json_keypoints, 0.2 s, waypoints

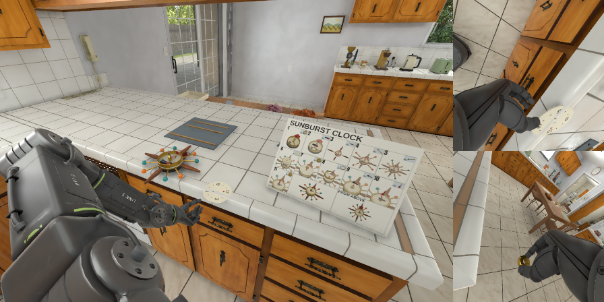R 742 -202 107, 0 0 -100, 95 -32 0, 8, tips 13 26 104, 12 55 106, 5 38 53, -9 36 47, -18 35 42. L 369 508 4, 100 7 -4, 4 0 100, 24, tips 13 -21 105, 20 -57 106, 5 -58 106, -8 -34 56, -17 -33 50. Base. Head 48 33. Camera 114 68 571, 56 62 -54, 74 -67 0
{"right": {"points": [741.7, -201.8, 226.9, 728.5, -197.5, 106.9, 754.8, -206.3, 106.9], "thumb": [13.2, 26.0, 104.1], "index": [12.4, 55.3, 105.8], "middle": [5.5, 37.6, 52.6], "ring": [-8.7, 35.9, 47.0], "little": [-18.5, 35.0, 42.3]}, "left": {"points": [249.5, 499.4, 8.6, 370.0, 507.6, 25.9, 368.2, 507.5, -18.3], "thumb": [12.6, -20.7, 104.7], "index": [20.1, -57.4, 105.5], "middle": [5.1, -57.6, 105.6], "ring": [-8.3, -33.8, 55.9], "little": [-17.5, -33.1, 50.0]}, "base": [0.0, 0.0, 0.000], "head": [0.832, 0.571]}

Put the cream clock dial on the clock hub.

{"right": {"points": [741.5, -201.7, 227.1, 732.0, -198.7, 107.1, 751.0, -205.0, 107.1], "thumb": [14.9, 41.7, 98.6], "index": [15.3, 38.7, 100.8], "middle": [5.4, 37.6, 52.6], "ring": [-9.0, 35.2, 46.9], "little": [-18.2, 35.0, 42.2]}, "left": {"points": [261.1, 500.1, 8.6, 381.6, 508.2, 25.9, 379.8, 508.1, -18.2], "thumb": [12.7, -20.7, 104.7], "index": [20.0, -57.6, 105.5], "middle": [5.2, -57.6, 105.6], "ring": [-8.4, -33.1, 55.4], "little": [-17.8, -33.2, 49.5]}, "base": [0.1, -0.2, 0.000], "head": [0.831, 0.572]}
